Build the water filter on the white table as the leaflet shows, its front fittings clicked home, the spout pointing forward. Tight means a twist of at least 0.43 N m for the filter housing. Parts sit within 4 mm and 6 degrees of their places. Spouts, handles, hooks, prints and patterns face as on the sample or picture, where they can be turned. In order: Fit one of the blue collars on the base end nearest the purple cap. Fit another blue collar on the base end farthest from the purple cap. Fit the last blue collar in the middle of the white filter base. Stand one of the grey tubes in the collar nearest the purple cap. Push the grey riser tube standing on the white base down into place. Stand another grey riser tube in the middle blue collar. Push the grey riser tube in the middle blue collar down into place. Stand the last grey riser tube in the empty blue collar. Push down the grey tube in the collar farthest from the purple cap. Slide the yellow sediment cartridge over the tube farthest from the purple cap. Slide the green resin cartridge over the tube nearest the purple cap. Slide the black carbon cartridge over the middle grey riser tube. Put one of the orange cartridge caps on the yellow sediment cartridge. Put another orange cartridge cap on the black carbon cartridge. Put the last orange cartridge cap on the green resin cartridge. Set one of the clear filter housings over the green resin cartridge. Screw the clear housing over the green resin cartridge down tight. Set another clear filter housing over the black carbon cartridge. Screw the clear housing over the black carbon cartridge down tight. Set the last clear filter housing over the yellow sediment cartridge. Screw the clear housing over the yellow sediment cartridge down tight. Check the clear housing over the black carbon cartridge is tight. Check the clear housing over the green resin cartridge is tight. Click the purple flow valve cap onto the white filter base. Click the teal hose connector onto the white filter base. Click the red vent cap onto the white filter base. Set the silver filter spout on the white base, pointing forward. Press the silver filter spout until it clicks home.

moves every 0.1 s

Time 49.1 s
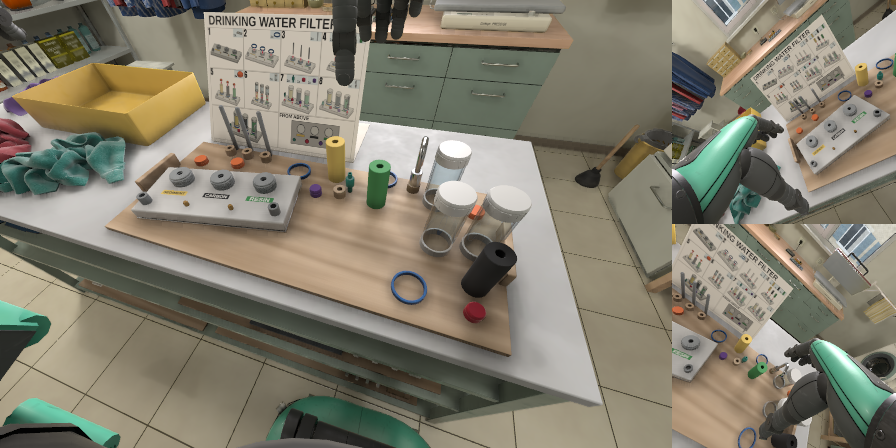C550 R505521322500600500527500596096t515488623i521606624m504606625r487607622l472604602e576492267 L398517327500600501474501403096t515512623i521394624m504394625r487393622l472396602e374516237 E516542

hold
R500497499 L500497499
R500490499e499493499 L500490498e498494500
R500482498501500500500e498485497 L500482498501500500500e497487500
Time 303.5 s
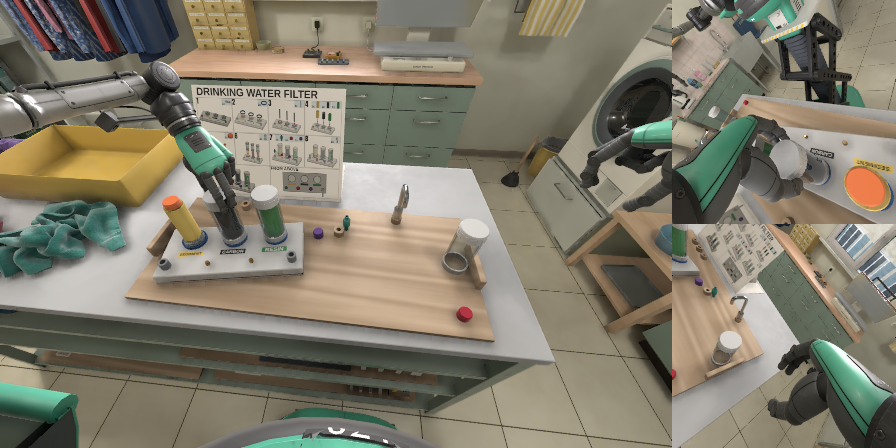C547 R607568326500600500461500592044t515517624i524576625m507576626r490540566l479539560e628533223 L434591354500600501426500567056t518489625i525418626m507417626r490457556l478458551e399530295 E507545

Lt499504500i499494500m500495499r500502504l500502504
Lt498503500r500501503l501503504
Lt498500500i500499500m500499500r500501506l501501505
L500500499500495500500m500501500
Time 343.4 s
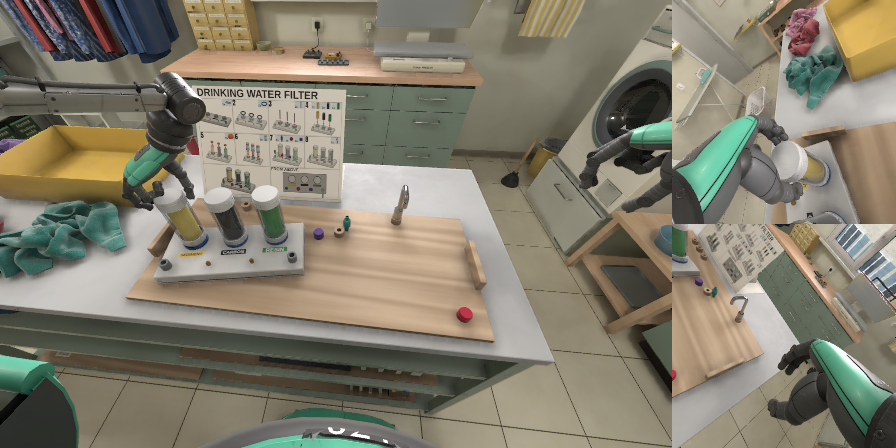C547 R607568326500600500461500592044t515517624i524576625m507576626r490540566l479539560e628533223 L410590352500600501592500539065t515493624i524413625m506413626r490460565l479462558e396518290 E507545

L500500501500457500500l500500501e518506517
L500499500500473500500
Ll500500501
L500499499
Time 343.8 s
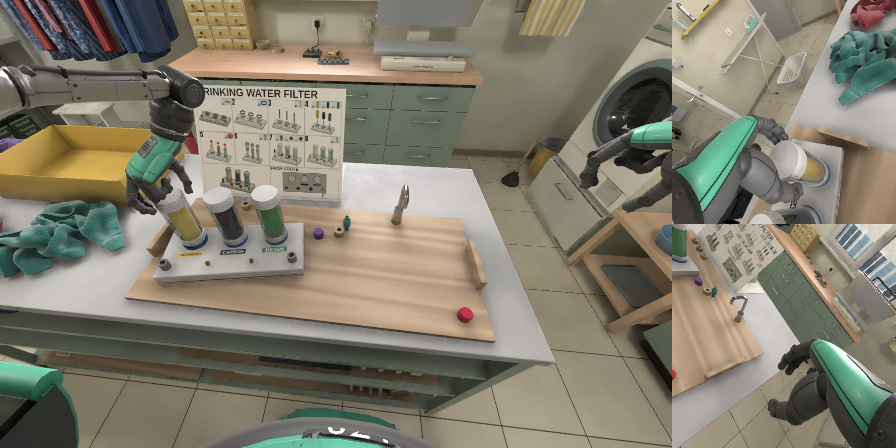C547 R607568326500600500461500592044t515517624i524576625m507576626r490540566l479539560e628533222 L410590351499600501568500573065t515493624i524413625m506413626r490460566l479462559e400520294 E507545

Lt500497500i500503500m500503500
Lt500495500i500505500m500505500
Li500505500m500505500
Lt500495500i500505500m500505500
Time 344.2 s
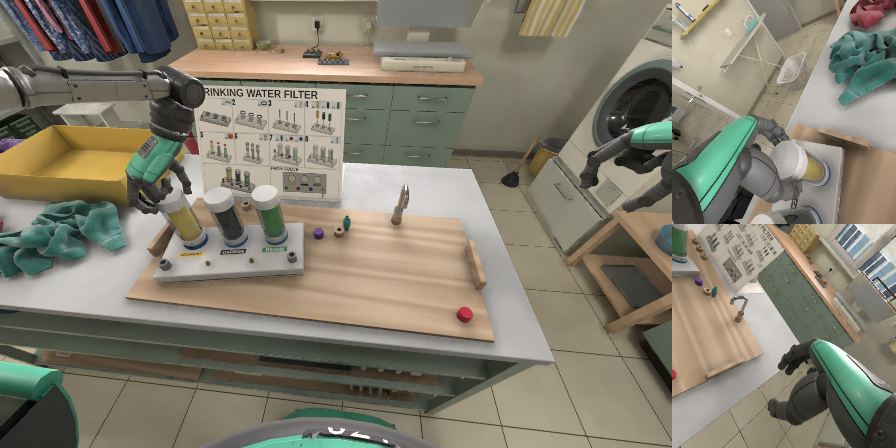C547 R607568326500600500461500592044t515517624i524576625m507576626r490540566l479539560e628533223 L410590352499600501569500573057t515489624i524418625m506418626r490460566l479462559e400520294 E507545

Lt500496500i500505500m500505500
Lt500496500i500501500m500500499
Li500502500m500502499
Lt501487499i499505500m500506499r500500497l500499498
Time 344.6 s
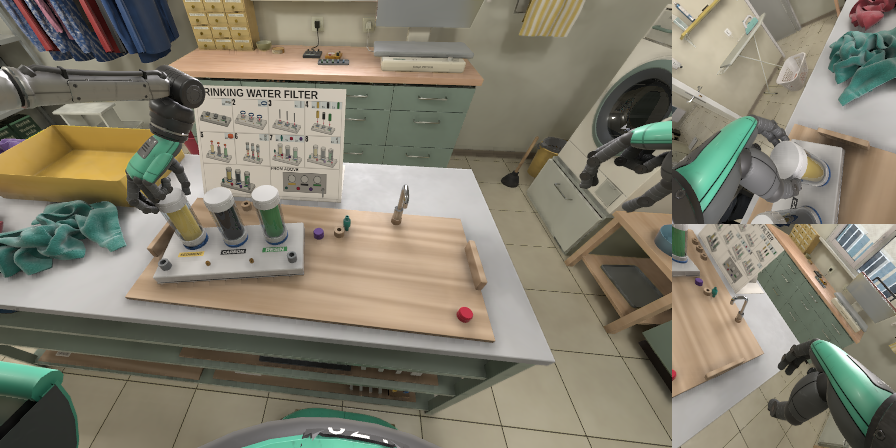C547 R607568326500600500461500592044t515517624i524576625m507576626r490540566l479539560e628533223 L410590352499600501569500573053t515487625i524419626m506419625r490460566l479462559e400520294 E507545

Lt501480497i499510499m500511498l501500497
Lt501479497i499511499m500511498r500500497l501499497
Lt501478496i499513498m500513497r500500497l501499497
Lr500500497
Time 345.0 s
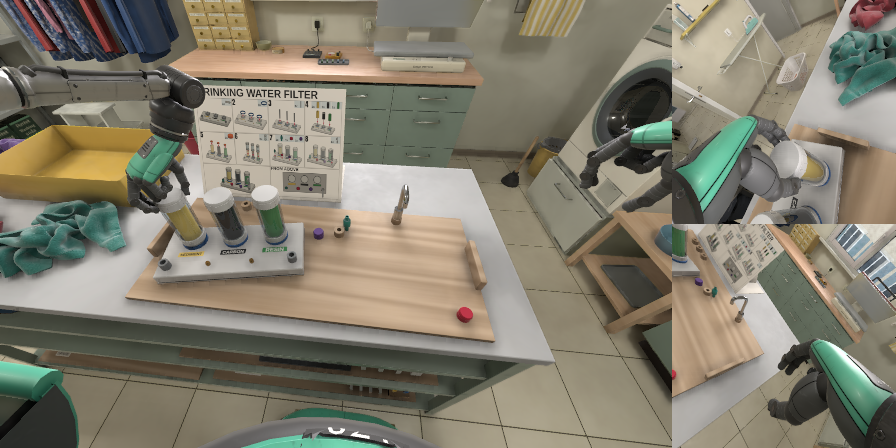C547 R607568326500600500461500592044t515517624i524576625m507576626r490540566l479539560e628533223 L410590352499600501569500573050t515486624i524421625m506420625r490459562l479460555e400520294 E507545

Lr500500497l500500498
Lr500500497l500500498
hold
L500499500500503500500r500499497l500499498
L500500500500519500500
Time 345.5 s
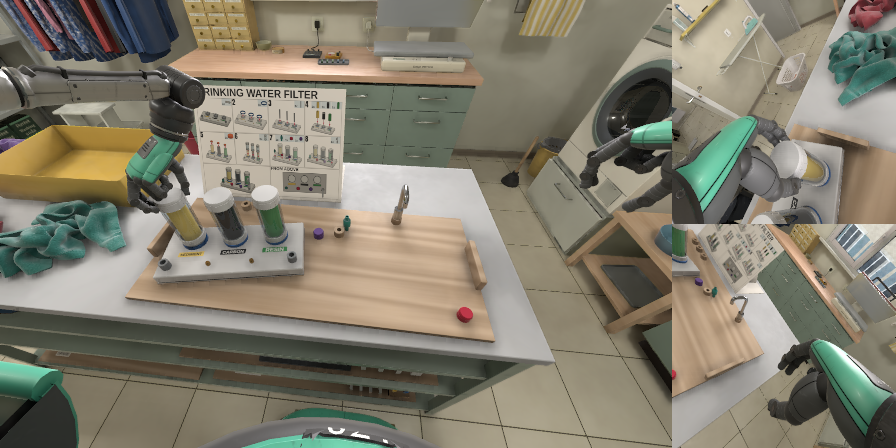C547 R607568326500600500461500592044t515517624i524576625m507576626r490540566l479539560e628533223 L410590352499600501570500572050t515486624i524421625m506420625r490459559l479460553e400520294 E507545

L500500500500536500500
L500500500500544500500e483492483
L500500500500543500500t501483497i499509499m500509498r500499499l500499499
L501500500500527500500t500494500i500503500m500503500l500499500
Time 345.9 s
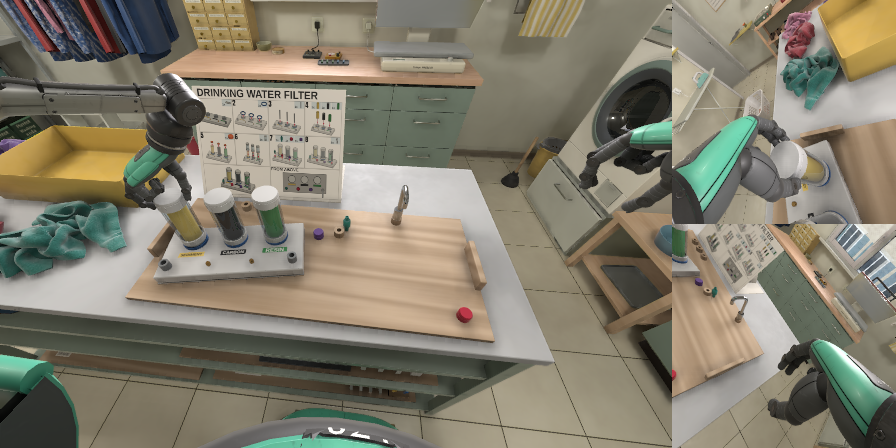C547 R607568326500600500461500592044t515517624i524576625m507576626r490540566l479539560e628533223 L410590352500600501598500521051t515486624i524421625m506420625r490459557l478459552e393518287 E507545

Lt500501500i500499500m500499500r500500501l500500501
L501500500500501500500i500499500m500498500r500501501l500501501
Lt499501500i500498500m500498500
L500500500t500502500i500498500m500498500
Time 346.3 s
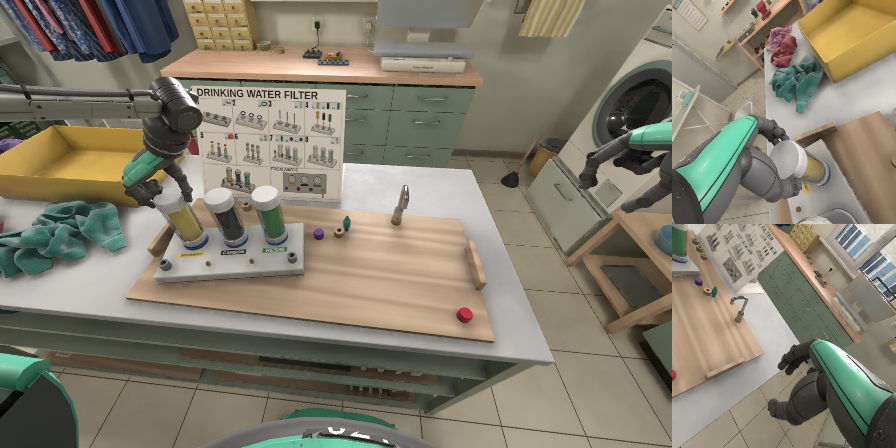C547 R607568326500600500461500592044t515517624i524576625m507576626r490540566l479539560e628533223 L410590352500600501599500513055t515488625i524418626m506418625r490459558l478459552e392518286 E507545

Lt500506500i500495500m500495500r500500501l501500501
Lt500505500m500495500r500500503l500500503
Lm500497500r500501503l500501503
R500500500
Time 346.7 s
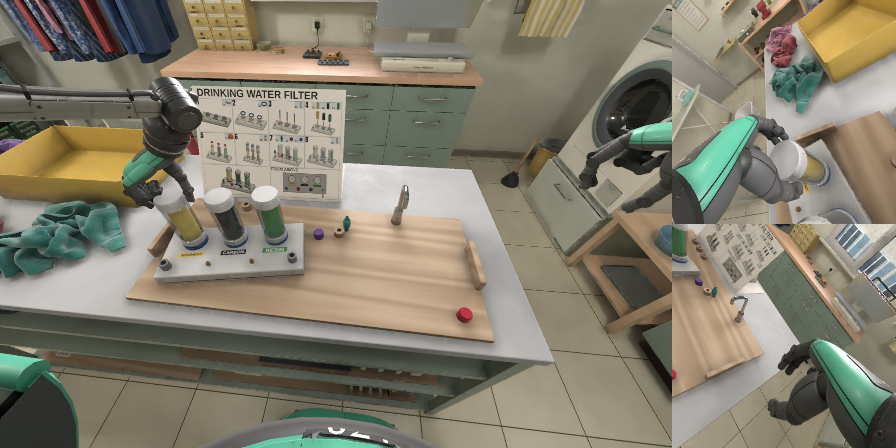C547 R607568326500600500461500592044t515517624i524576625m507576626r490540566l479539560e628533223 L410590352500600501599500513064t515493625i524414626m506413625r490459560l478460555e392518286 E507545

L500500500500497500500r500500502l500500502
L500499500500481500500r500500502l501500502
L499499500500464500500
L500500500500456500500r500500502l500500502e521504521
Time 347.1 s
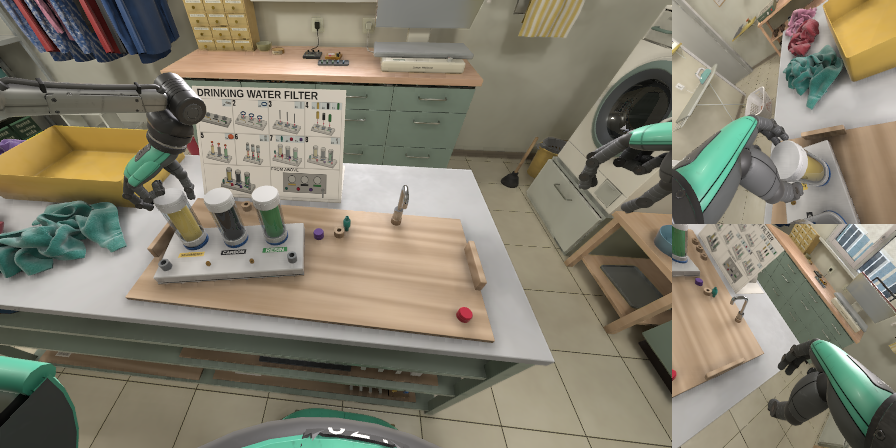C547 R607568326500600500461500592044t515517624i524576625m507576626r490540566l479539560e628533223 L410590352500600501592500539065t515493625i524414626m506413625r490460563l479460557e396519290 E507545

L500500501500457500500r500500502l500500502
L500499501500473500500
Lr500500502
hold
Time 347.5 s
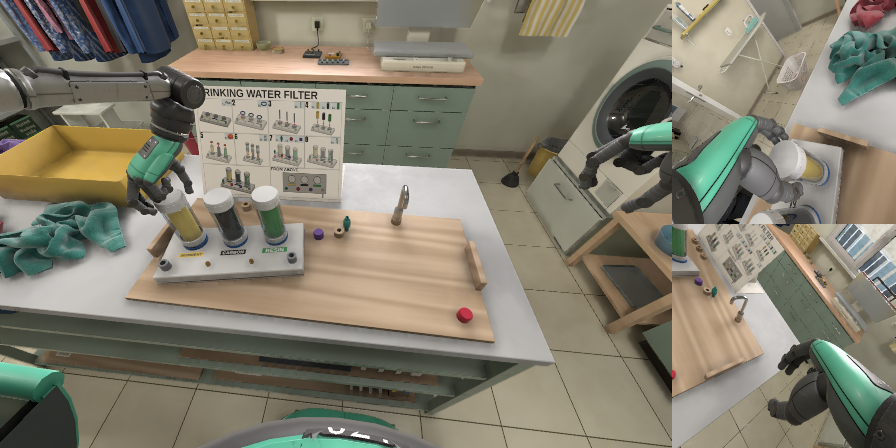C547 R607568326500600500461500592044t515517624i524576625m507576626r490540566l479539560e628533222 L410590352499600501568500573065t515493625i524414626m506413625r490460565l478460559e400520294 E507545

Lt500498500i500502500m500503500l501501501
L500500499500500500500t500496500i500505500m500505500
Lt500496500
Lt500496500i500505500m500505500
